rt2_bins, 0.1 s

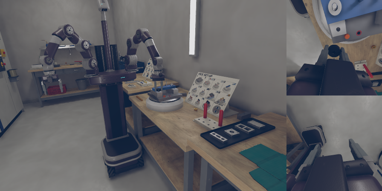R 269 -480 254, 0 0 -100, 0 -100 0, 94. L 436 286 187, 1 0 -100, 41 91 0, 38. Base. Camera 1553 -272 537, -89 34 -30, 37 93 -6

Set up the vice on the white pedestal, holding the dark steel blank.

0 128 128 128 128 128 128 0 114 131 136 128 128 147 179 128 128 128
